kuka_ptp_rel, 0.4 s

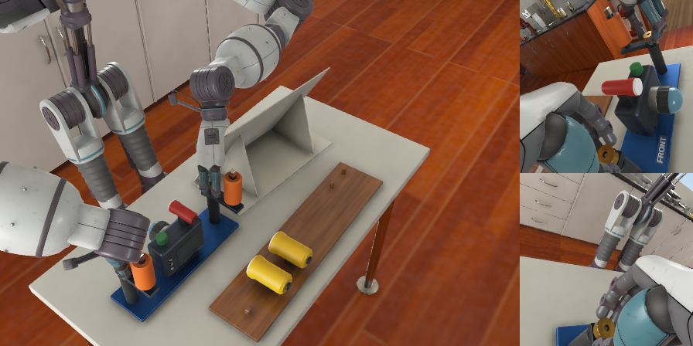R joints 91 64 -108 99 117 -82 -120, 481 -368 152, 0 0 -100, -84 54 0, 25, tips 21 34 153, 34 79 154, 9 78 154. L joints 61 36 -81 123 33 -65 40, 478 -69 153, 0 0 -100, -68 74 0, 23, tips 21 -36 153, 34 -79 154, 9 -79 154. Torso joints 558. Base. Camera 1124 -718 1080, -43 57 -70, 80 60 0

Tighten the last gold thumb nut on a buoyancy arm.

R: PTP_REL {A1 -0.50, A2 2.66, A3 0.19, A4 0.68, A5 2.73, A6 6.18, A7 8.26}
R: GRIP(3.7)
R: SET_thumb({thumb_x 2.6, thumb_y 25.6, thumb_z -7.7})
R: SET_index({index_x -0.7, index_y -13.3, index_z -3.4})
R: SET_middle({middle_x 0.1, middle_y -11.8, middle_z -4.0})
L: PTP_REL {A1 3.87, A2 1.14, A3 -2.71, A4 -2.52, A5 10.54, A6 7.94, A7 -14.94}
L: GRIP(3.0)
L: SET_thumb({thumb_x 3.0, thumb_y -23.1, thumb_z -9.0})
L: SET_index({index_x -1.3, index_y 10.8, index_z -4.0})
L: SET_middle({middle_x -1.0, middle_y 10.0, middle_z -4.3})
